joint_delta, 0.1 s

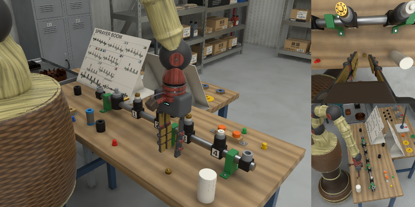R joints 33 17 44 100 1 20 -46, 416 -247 82, -1 1 -100, 21 -98 -1, 35. Torso joints 320. Base. Camera -4 -799 558, 50 75 -43, 83 -55 0

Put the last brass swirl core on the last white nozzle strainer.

R513518516494490469496500 B500500500
